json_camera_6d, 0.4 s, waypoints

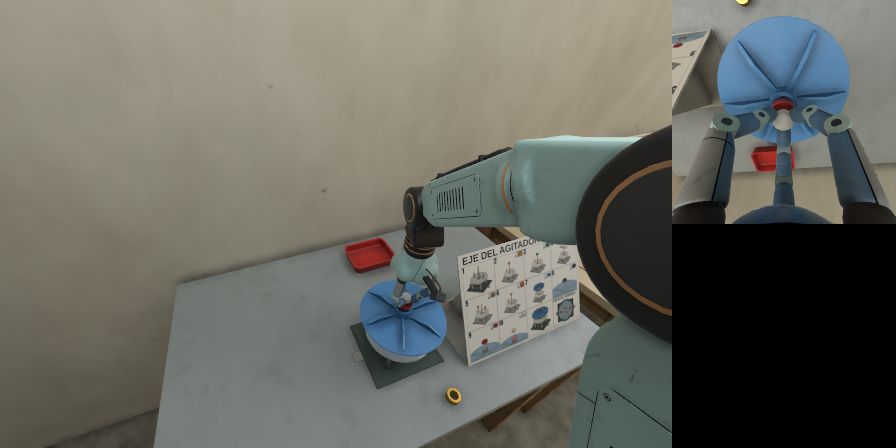R 163 168 613, 0 79 62, -96 -17 23, 17, tips 0 -18 146, 14 8 146, -14 8 146. Base. Camera 721, 0 -79 -61
{"arm": {"position": [0.163, 0.168, 0.613], "rotation": [-0.285, 0.591, -0.754, -0.958, -0.174, 0.226], "gripper": 0.017, "thumb": [0.000, -0.018, 0.146], "index": [0.014, 0.008, 0.146], "middle": [-0.014, 0.008, 0.146]}, "base": [0.000, 0.000, 0.000]}

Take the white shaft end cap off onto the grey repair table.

{"arm": {"position": [0.161, 0.152, 0.602], "rotation": [-0.289, 0.590, -0.754, -0.957, -0.177, 0.229], "gripper": 0.003, "thumb": [0.000, -0.002, 0.138], "index": [-0.005, -0.002, 0.134], "middle": [0.005, -0.002, 0.134]}, "base": [0.000, 0.000, 0.000]}
